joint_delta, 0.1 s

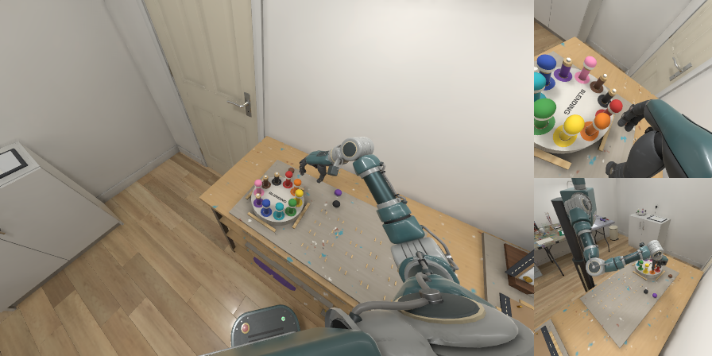R joints 20 41 -7 95 63 -76 -30, 546 -278 157, 1 1 -100, 77 64 1, 55, tips 15 11 124, 24 81 126, 7 82 126, -10 41 65, -22 39 58. Torso joints 860. Base. Camera 127 -19 715, 62 -11 -78, -19 -98 0

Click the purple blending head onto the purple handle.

R501543536395604474310500t500500500i500500500m500500500r500499501l500500501 B500500500
